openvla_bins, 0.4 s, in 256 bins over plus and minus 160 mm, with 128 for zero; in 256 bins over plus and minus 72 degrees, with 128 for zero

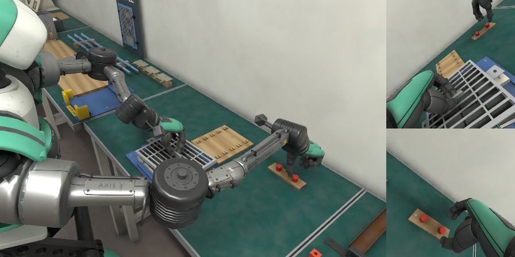R 306 116 887, 4 80 59, 78 -40 48, 47, tips 15 15 124, 24 77 125, 7 78 125, -10 40 66, -21 39 59. L -56 69 934, 6 79 60, -79 41 -45, 1, tips 15 -38 125, 23 -55 125, 7 -54 126, -10 -43 56, -22 -42 51. Base. Camera 670, -2 -82 -58

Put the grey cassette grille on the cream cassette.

128 128 128 128 128 128 96 128 133 128 128 124 128 128 122 128 128 128 128 128 128 128 127 129 128 128 134 132 0 128 128 128 128 128 128 128 128 128 128 128 128 128 128 128 128 128 128
